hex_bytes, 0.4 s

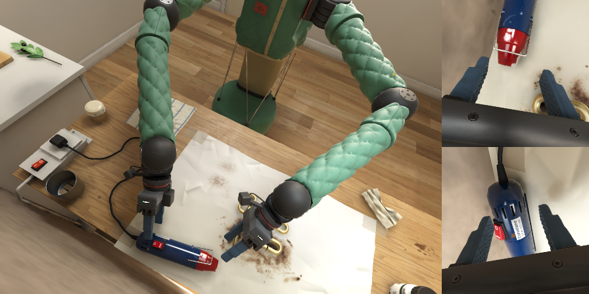R -107 615 105, -5 72 -69, 20 68 70, 58. L 94 602 59, -64 63 -43, 20 68 70, 65. Camera 669, 11 85 51, 99 -12 0

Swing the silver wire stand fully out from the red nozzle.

84278C88C7DC8018047958637988ED80080080068B
